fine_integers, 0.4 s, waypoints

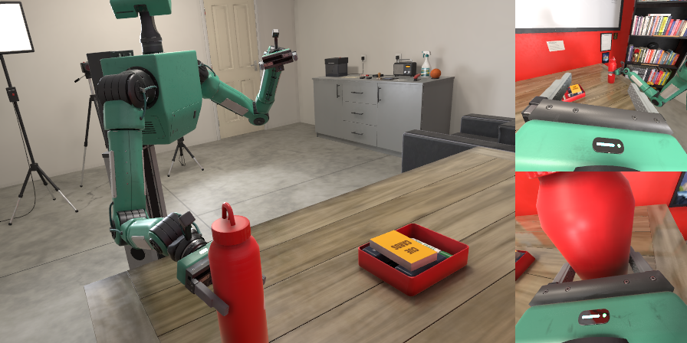R 541 -695 150, 85 -43 -30, -45 -89 0, 89. L 474 112 508, 23 -97 -7, -96 -22 -17, 110. Camera 748 -1230 576, -26 91 -32, 96 25 -9
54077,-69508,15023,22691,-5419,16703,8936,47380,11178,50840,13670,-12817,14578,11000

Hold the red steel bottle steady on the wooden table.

54102,-69489,17306,22670,-5429,16750,7920,47418,11172,50823,13663,-12817,14589,11000
